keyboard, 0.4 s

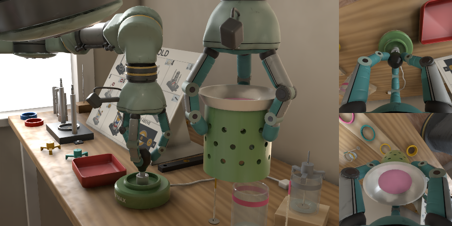R 88 137 479, 0 100 -1, -69 1 73, 80, tips 0 -47 146, 38 25 147, -44 26 147. L -51 277 724, 0 100 0, -72 0 70, 28, tips 0 21 147, 20 -12 146, -18 -11 146. Base. Camera 368, 0 25 97, 100 -1 0

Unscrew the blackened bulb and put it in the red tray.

R> x15 L> r11 w1 q6 x15
